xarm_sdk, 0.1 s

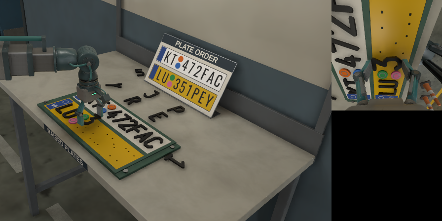R 545 -241 37, 0 -1 -100, -99 -10 0, 73. Camera -6 -1157 710, 61 60 -51, 73 -68 7
arm.set_servo_cartesian([544.8, -240.7, 36.9, -179.9, -0.4, -84.0])
arm.set_gripper_position(648)

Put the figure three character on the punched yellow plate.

arm.set_servo_cartesian([532.4, -227.0, 29.9, -179.8, 0.0, -89.8])
arm.set_gripper_position(564)
